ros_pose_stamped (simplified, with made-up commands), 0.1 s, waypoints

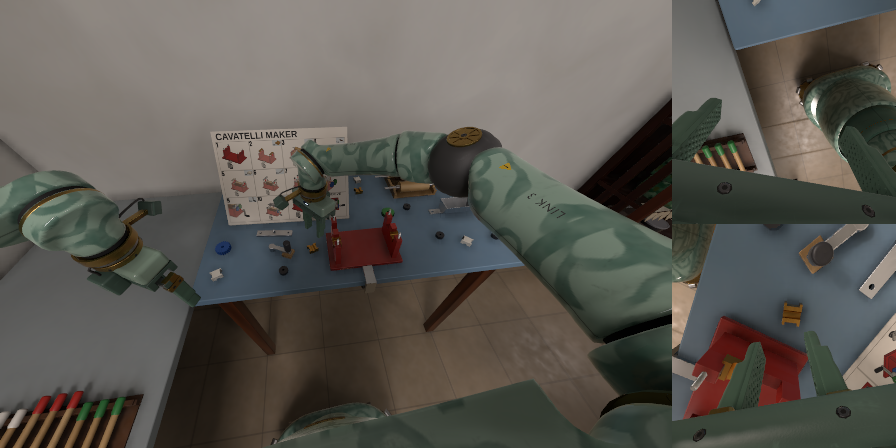R 563 -34 108, -3 5 -100, 81 59 1, 38. L 392 260 192, 1 -1 -100, -50 -87 1, 110. Base. Camera 146 -14 586, 66 -13 -74, -19 -98 0
right_pose: {position: {x: 0.5626, y: -0.0335, z: 0.1077}, orientation: {x: -0.451, y: -0.892, z: -0.017, w: 0.027}}
right_gripper: {position: 0.0375}
left_pose: {position: {x: 0.3924, y: 0.2600, z: 0.1924}, orientation: {x: 0.967, y: -0.256, z: 0.006, w: 0.004}}
left_gripper: {position: 0.1100}
base: {forward: 0.0000, left: 0.0000, turn_left: 0.000}

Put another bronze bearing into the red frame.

right_pose: {position: {x: 0.5665, y: -0.0241, z: 0.0577}, orientation: {x: -0.600, y: -0.800, z: -0.007, w: -0.003}}
right_gripper: {position: 0.0405}
left_pose: {position: {x: 0.3920, y: 0.2596, z: 0.1930}, orientation: {x: 0.967, y: -0.254, z: 0.004, w: 0.006}}
